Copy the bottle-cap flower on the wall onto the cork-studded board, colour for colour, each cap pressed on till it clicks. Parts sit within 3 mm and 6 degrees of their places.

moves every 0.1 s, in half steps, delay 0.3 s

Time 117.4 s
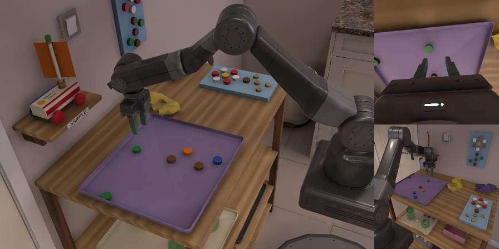C538 R446708512501600500545500590044e525607482

R500526500
R502514500
hold
hold
R502498502
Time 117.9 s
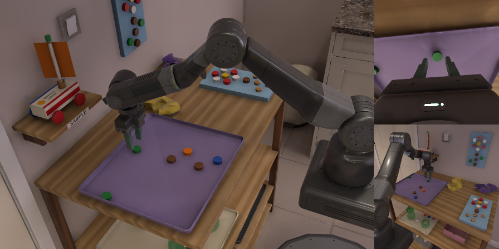C538 R442719508501600499545500590044e518615480

hold
hold
R504498504
hold
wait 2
R502510500
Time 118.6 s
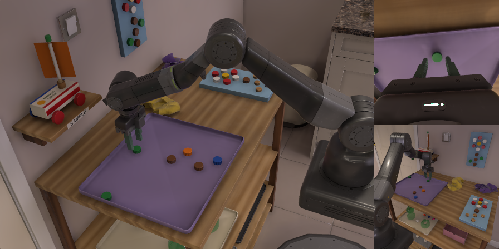C538 R443719509500600499545500590044e518615481

R502522500
R504526500
R502522500
R502516500
R502512500
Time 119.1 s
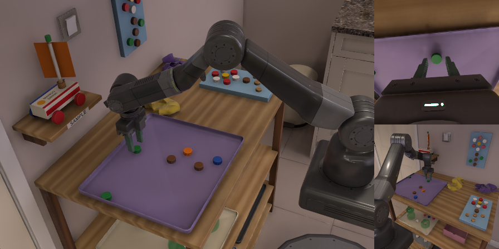C538 R443723509501600499545500590044e517617481

hold
hold
hold
hold
hold
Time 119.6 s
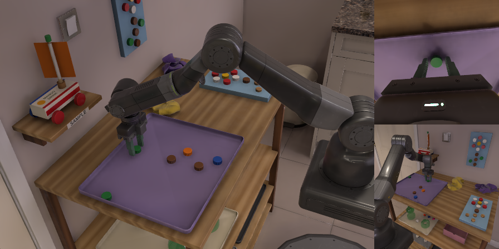C538 R443726509500600499545500590044e516618481

R502496498
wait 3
R502498500500500500460
R502498500500500500460
R502498500500500500460
hold
hold
R502500500500500502490
R502488502500500502490
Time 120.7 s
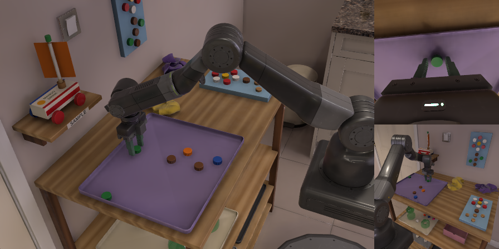C538 R443726509501600499545500590043e516618481

R502470502500500500490
R504446502
R510426506
R526418522
R548428542
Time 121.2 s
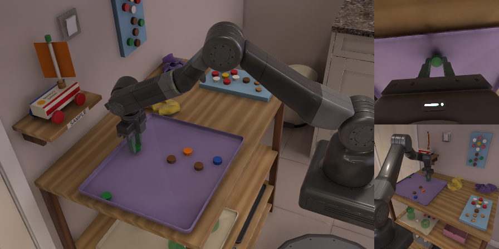C538 R443722509500600500545500590029e518615481

R568450560
R580476570
R584492576
R584498576
R586498576
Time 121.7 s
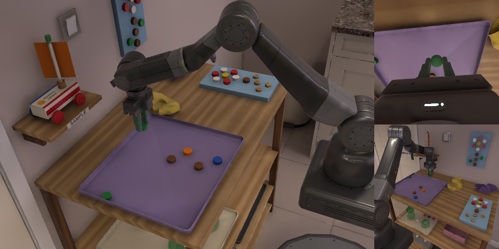C538 R452706517500600500545501590029e527604484

R586498574
R584498574
R584500574
R584498576
R584498576
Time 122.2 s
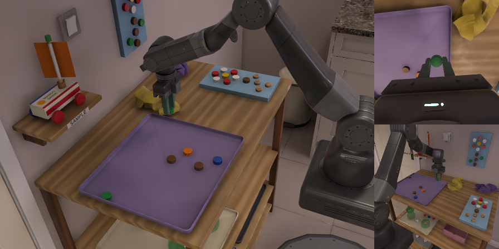C538 R477705539500600499544501590029e541594496

R584498574
R584500574
R584500574
R584498574
R584498574
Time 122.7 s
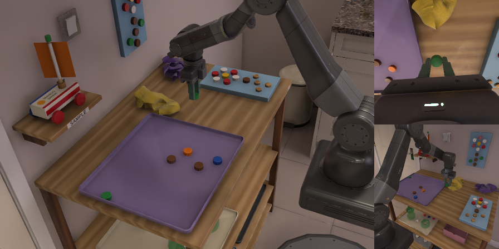C538 R499705560500600499544501590029e551591507

R584498574
R584498574
R582498572
R582498572
R582498574
